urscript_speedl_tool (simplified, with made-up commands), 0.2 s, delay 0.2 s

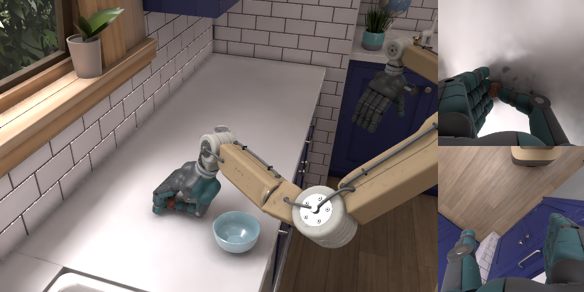R 633 740 1402, 0 100 0, -89 0 -45, 156, tips 0 -96 181, 43 93 184, 14 93 184, -14 93 184, -43 93 184. L -92 781 899, -37 91 19, 82 41 -41, 18, tips 0 -12 164, 43 -56 185, 14 -56 185, -14 -56 185, -43 -56 185. Camera 787, 1 53 85, 100 -1 0

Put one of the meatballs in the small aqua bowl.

right: speedl(in_tool([0.000, 0.000, 0.000, 0.00, 0.00, 0.00]), a=5)
right: rq_move(0)
right: set_thumb([0.000, 0.000, 0.000])
right: set_index([0.000, 0.000, 0.000])
right: set_middle([0.000, 0.000, 0.000])
right: set_ring([0.000, 0.000, 0.000])
right: set_little([0.000, 0.000, 0.000])
left: speedl(in_tool([0.000, -0.018, -0.041, 0.04, -0.03, -0.03]), a=5)
left: rq_move(236)
left: set_thumb([0.000, 0.000, 0.000])
left: set_index([0.000, 0.005, 0.000])
left: set_middle([0.000, 0.005, 0.000])
left: set_ring([0.000, 0.005, 0.000])
left: set_little([0.000, 0.005, 0.000])
